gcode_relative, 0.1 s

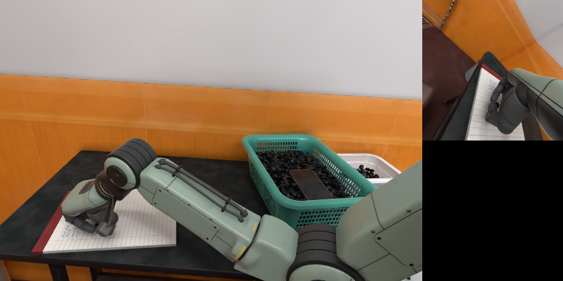R 312 619 10, 26 -2 -96, 17 98 3, 0, tips 22 44 129, 25 64 131, 8 53 78, -13 51 70. Camera -137 355 470, 90 3 -43, 5 -100 5

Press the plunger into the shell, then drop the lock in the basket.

G91 G1 X0.0 Y0.0 Z0.0 A0.0 B0.0 C0.0 S0.3
